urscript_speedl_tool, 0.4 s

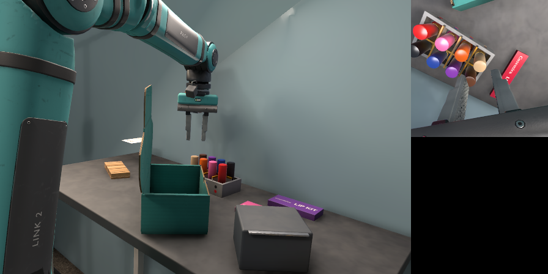R -18 185 941, 0 100 0, -100 0 -3, 32. Base. Camera 329, 1 19 98, 100 -6 0

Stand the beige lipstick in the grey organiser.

speedl(in_tool([0.054, -0.002, -0.025, 0.00, 0.00, 0.00]), a=5)
rq_move(37)
set_base([0.000, 0.000, 0.000])
